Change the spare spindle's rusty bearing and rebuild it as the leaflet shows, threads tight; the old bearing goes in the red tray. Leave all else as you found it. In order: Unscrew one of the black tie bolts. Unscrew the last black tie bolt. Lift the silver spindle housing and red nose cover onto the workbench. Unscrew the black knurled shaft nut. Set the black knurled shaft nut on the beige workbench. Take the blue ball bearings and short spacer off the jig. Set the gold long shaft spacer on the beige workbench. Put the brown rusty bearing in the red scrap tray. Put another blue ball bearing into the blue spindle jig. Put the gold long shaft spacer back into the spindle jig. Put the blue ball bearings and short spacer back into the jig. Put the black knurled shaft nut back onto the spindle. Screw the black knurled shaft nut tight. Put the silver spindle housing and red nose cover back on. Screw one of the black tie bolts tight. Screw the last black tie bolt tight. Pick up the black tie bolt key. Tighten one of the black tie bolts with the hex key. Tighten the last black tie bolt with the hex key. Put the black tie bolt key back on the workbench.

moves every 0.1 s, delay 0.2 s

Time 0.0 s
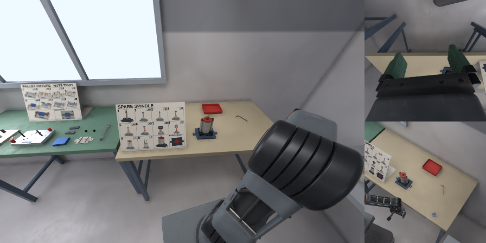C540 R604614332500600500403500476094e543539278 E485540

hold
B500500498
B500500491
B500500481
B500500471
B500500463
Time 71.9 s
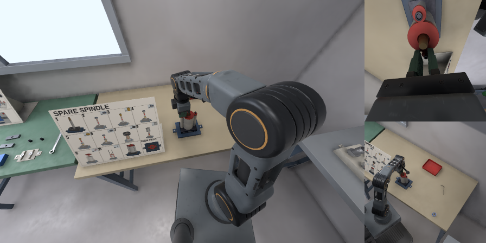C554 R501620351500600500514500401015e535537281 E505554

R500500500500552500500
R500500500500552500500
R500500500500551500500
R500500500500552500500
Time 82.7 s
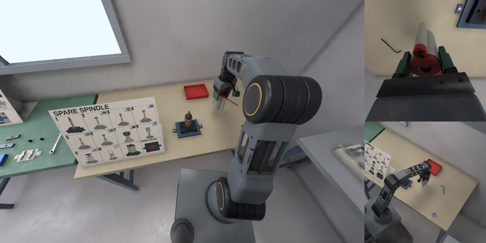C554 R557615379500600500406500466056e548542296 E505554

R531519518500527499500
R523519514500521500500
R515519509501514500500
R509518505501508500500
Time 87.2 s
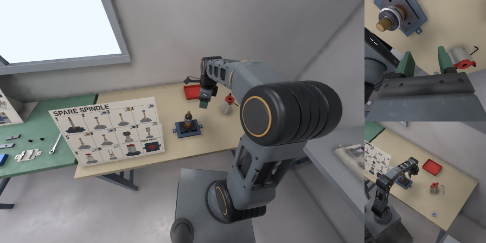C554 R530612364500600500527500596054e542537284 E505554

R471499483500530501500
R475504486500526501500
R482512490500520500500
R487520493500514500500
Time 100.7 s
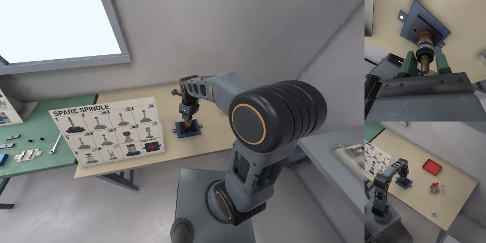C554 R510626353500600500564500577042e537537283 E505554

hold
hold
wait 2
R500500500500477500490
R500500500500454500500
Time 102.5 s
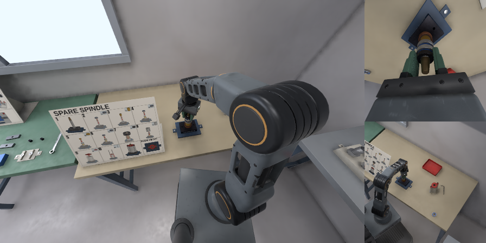C554 R510626352500600500406500534033e537537283 E505554

R499500502500444500500
R499500502500444500500
R499500502500444500500
R499500502500444501500
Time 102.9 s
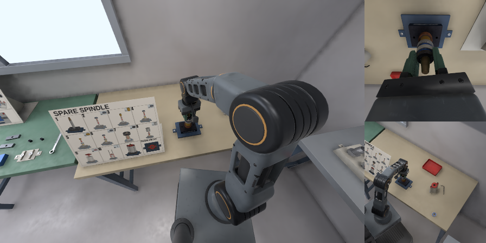C554 R510626352500600500412500453033e537537283 E505554

R498500502500443501500
R498500502500443501500
R498500502500444501500
R498500501500444500500
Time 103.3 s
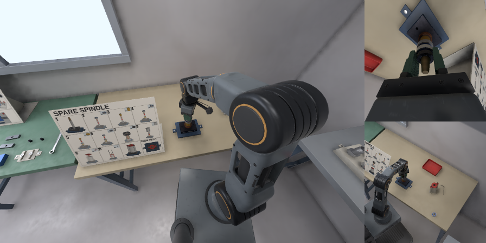C554 R510626353501600500475500403033e537537283 E505554

R498500501500444500500
R498500501499443501500
R498500500499444500500
R498499500499444500510
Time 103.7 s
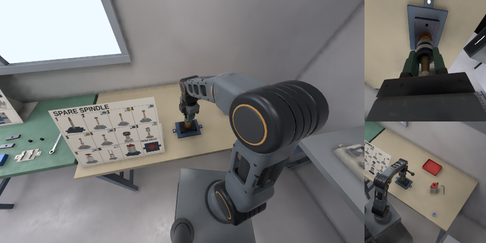C554 R510626353501600500556500417033e537537282 E505554

R499500500499445500509
R499500500500452500500
R499500500500489500500
R500499500500532500500
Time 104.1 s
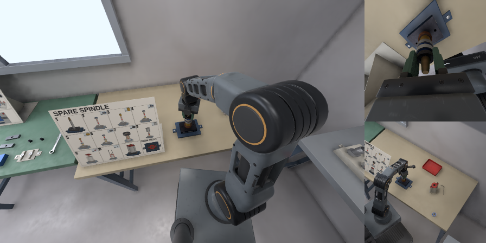C554 R510626353500600500599500484033e537537283 E505554

R500499500500553500500
R500500500500556500500
R500500500500556500500
R500500500500557500500
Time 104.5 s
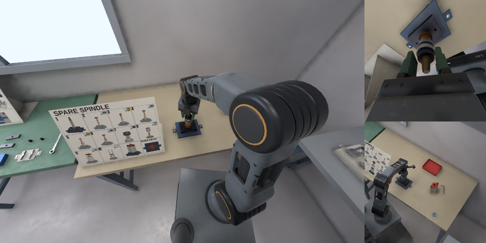C554 R510625353500600500592500461042e537537282 E505554

R500500500500556500500
R500500500500556500500
R500500500500557500500
R500500500500556500500
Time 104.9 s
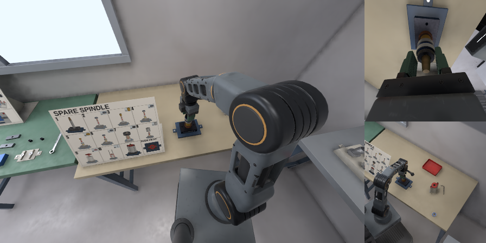C554 R510626353500600500534500406042e537537283 E505554

R500500500500556500500
R500500500500556500500
R500500500500556500500
R500500500500556500500
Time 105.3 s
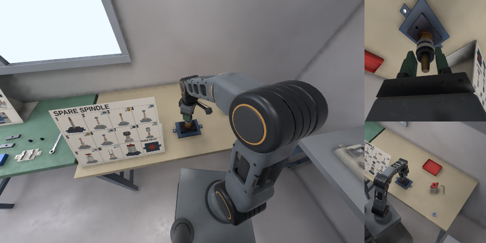C554 R510626353500600500452500412042e537537283 E505554

R500500500500556500500
R500500500500557500500
R501500500500556500500
R501500500500556500500
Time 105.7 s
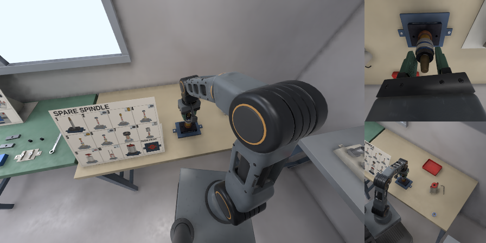C554 R510626353500600500403500476042e537537283 E505554

R500500500500556500500
R500500500500556500500
R500500500500556500500
R500500500500556500500
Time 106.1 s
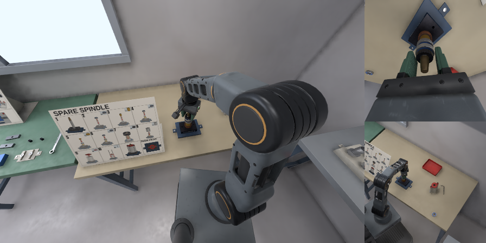C554 R510626353500600500417500556042e537537283 E505554

R500500500500556500500
R500500500500557499500
R500500500500556499500
R500500500501556500483
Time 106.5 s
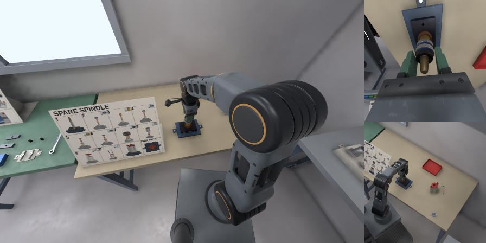C554 R510626353500600500486500599042e537537283 E505554

R500500500501556500500
R500500499500552500500
R500500500500532500500
R500500500500512500500
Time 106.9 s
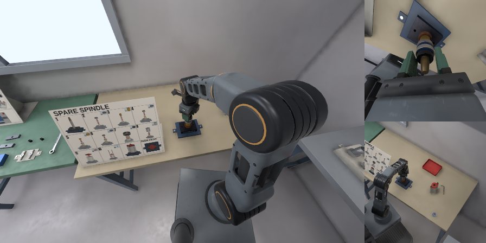C554 R510626353500600500564500577040e537537283 E505554

hold
hold
hold
hold
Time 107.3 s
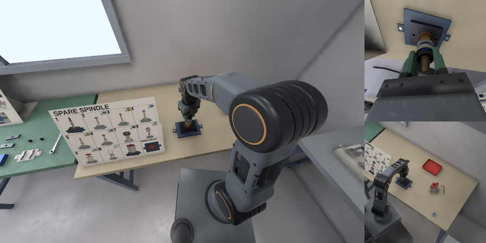C554 R510626353500600500584500555034e537537283 E505554

R500500500500477500500
R500500500500454500500
R500500500500445500500
R500500500500443500500
R500500501500444500500
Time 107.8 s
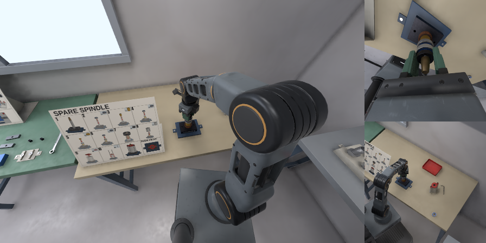C554 R510626353500600500553500585034e537537283 E505554

R500500501500444500500
R500500501500444500500
R500500501499444500500
R500500502499444500500
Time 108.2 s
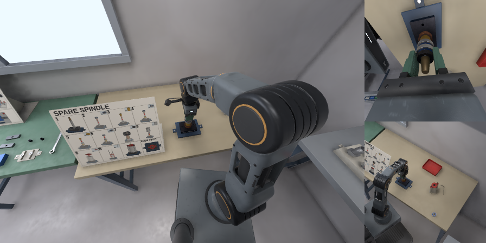C554 R510626353500600500472500596034e537537283 E505554

R500500502500443500500
R500500502500444500500
R500500502500444500500
R500500502500444500500
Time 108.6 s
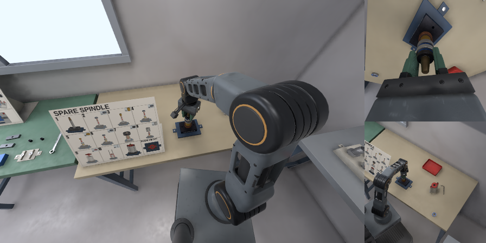C554 R510626353500600500410500543034e537537283 E505554

R499500502500444500500
R499500502500444500500
R499500502500444500500
R499500502500444500500
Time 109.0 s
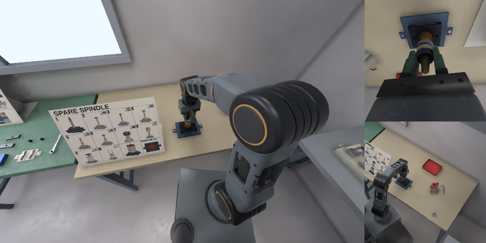C554 R510626352500600500407500462034e537537283 E505554

R499500502500444501500
R498500502500443501500
R498500502500443501500
R498500501500444500500
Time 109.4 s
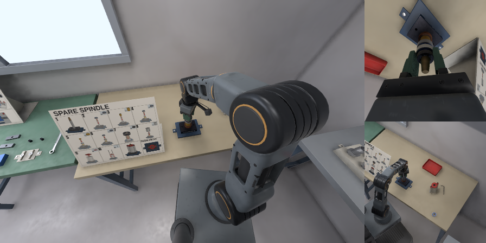C554 R510626353500600500465500406034e537537283 E505554

R498500501500444500500
R498500501499444501500
R498500501499443501500
R498500501500443500500
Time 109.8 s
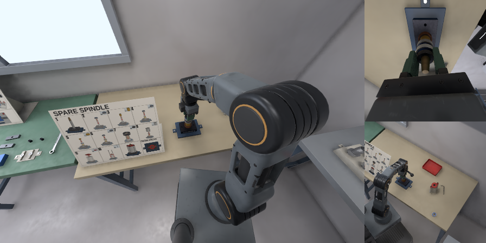C554 R510626353501600500546500411034e537537282 E505554

R499500500500444500510
R499500500500444500508
R499500500500451500500
R499500500500490500500
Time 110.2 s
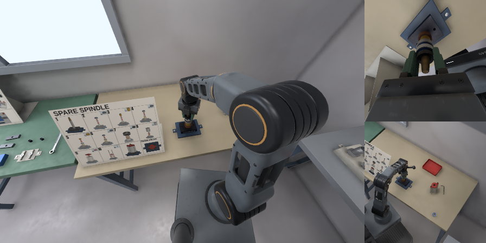C554 R510625353500600500597500475034e537537282 E505554

R500500500500532500500
R500499500500553500500
R500499500500557500500
R500500500500557500500
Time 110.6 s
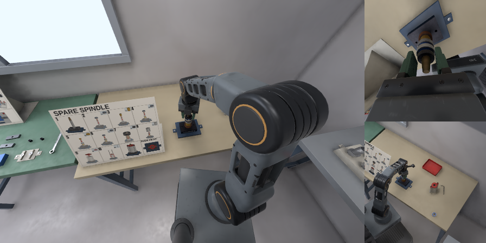C554 R510625353500600500596500472042e537537282 E505554

R500501500500556500500
R500500500500556500500
R500500500500556500500
R500500500500556500500
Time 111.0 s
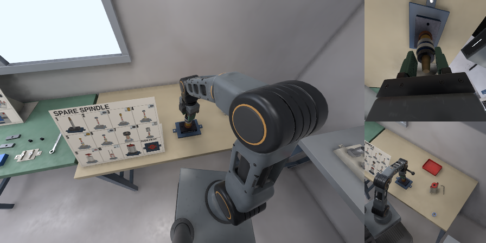C554 R510625353500600500543500410042e537537283 E505554

R500500500500556500500
R500500500500556500500
R500500500500556500500
R500500500500556500500
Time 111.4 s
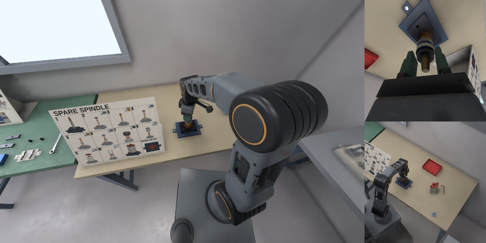C554 R510625353500600500472500404042e537537283 E505554

R500500500500556500500
R501500500500556500500
R501500500500556500500
R500500500500557500500
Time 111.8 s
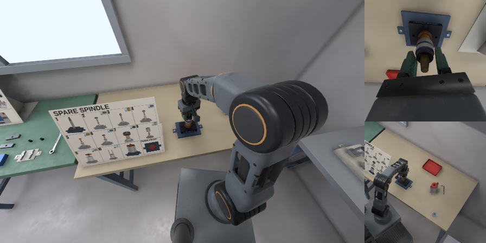C554 R510625353500600500406500466042e537537283 E505554

R500500500500556500500
R500500500500556499500
R500500500500557499500
R500500500500556500500
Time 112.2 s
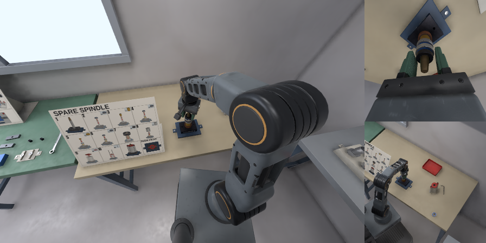C554 R510625353500600500412500547042e537537283 E505554

R500500500501556500500
R500500500501556500500
R500499500500556500500
R500499500500556500500
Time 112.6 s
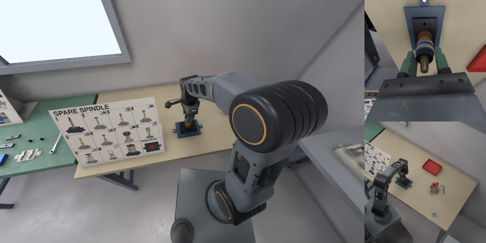C554 R510626353500600500475500597042e537537283 E505554

R500500500500556500483
R500500500500556500500
R500500500500553500500
R500500500500533500500
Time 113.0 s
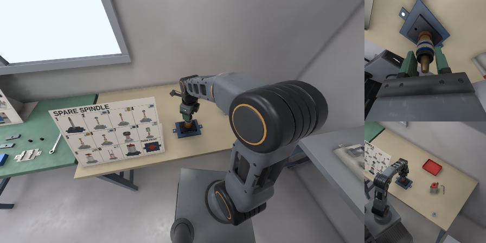C554 R510625353500600500555500584042e537537283 E505554

R500500500500512500500
hold
hold
hold
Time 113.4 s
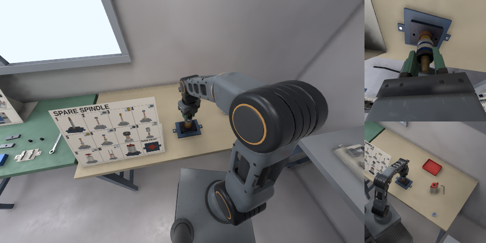C554 R510625353500600500584500555034e537537283 E505554

hold
R500500500500476500500
R500500500500453500500
R500500500500444500500
R500500500500444500500
R500500501500443500500
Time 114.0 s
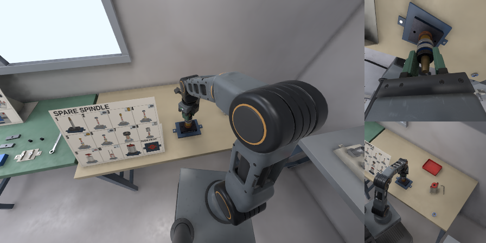C554 R510625353500600500561500580034e537537283 E505554

R500500501500444500500
R501500501500444500500
R500500501500444500500
R500500502500443500500
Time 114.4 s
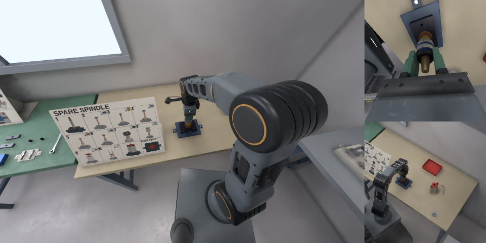C554 R510625353500600500482500598034e537537283 E505554

R500500502500443500500
R500500502500444500500
R500500502499444500500
R500500502499444500500
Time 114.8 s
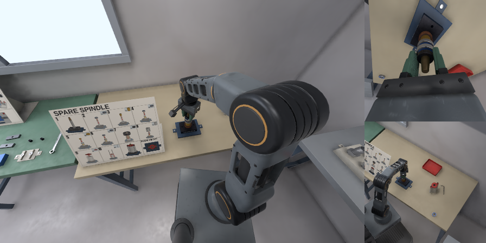C554 R510625353500600500421500561034e537537282 E505554

R499500502500444500500
R499500502500444501500
R499500502500444501500
R499500502500444501500
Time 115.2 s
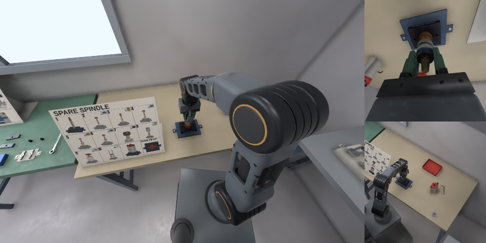C554 R510625352501600499402500483034e537537283 E505554

R499500502500443501500
R499499502500444501500
R498499502500445500500
R498499501501445500500
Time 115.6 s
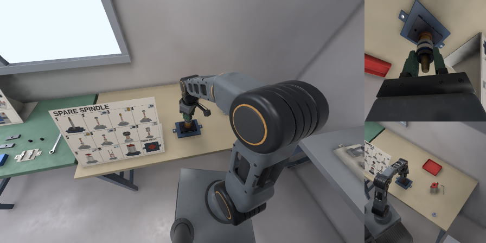C554 R510625353500600499457500410034e537537283 E505554

R498499501501444501500
R498499501500443501500
R499499501500443501500
R499499500500444501500
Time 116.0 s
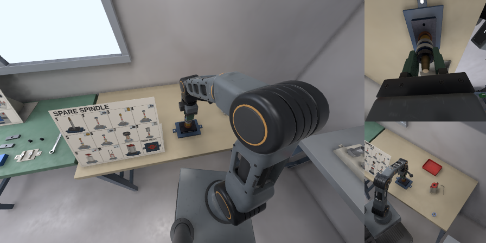C554 R510625353501600500537500407034e537537282 E505554

R499498500500444500500
R499499500500445500500
R499499500500448500500
R499499500500466500500
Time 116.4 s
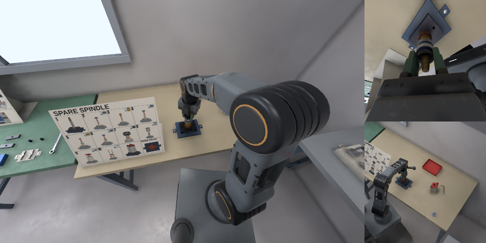C554 R510625353500600500594500466034e537537282 E505554

hold
hold
R500500500
R500498500
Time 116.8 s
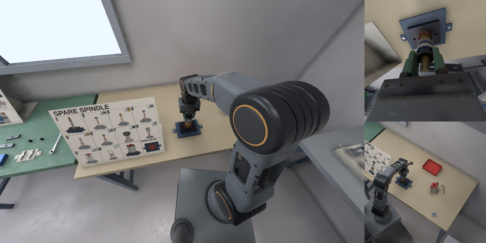C554 R510625353501600500599499515034e537537282 E505554

R500488500
R500476500
R501471501500503500500
R502473504500508500500
R505485510500519500500
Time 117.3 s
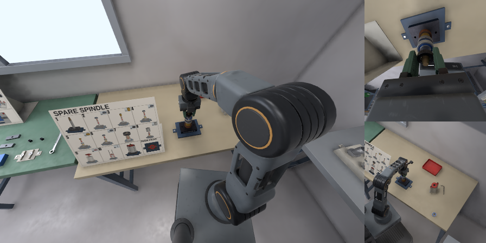C554 R510619353500600500599500515034e538536280 E505554

R509499515500530500500
R512513520500539500500
R514521522500544500500
R515527524500549500500
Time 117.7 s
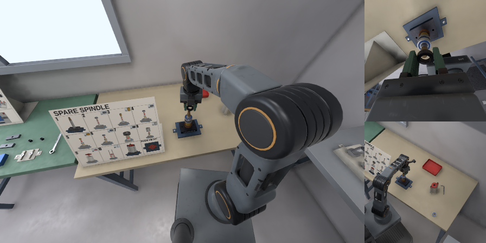C554 R512613357500600500599500488034e538536281 E505554

R515528525501552500500
R516529526501555500500
R516528526500555500500
R516529526500554500500
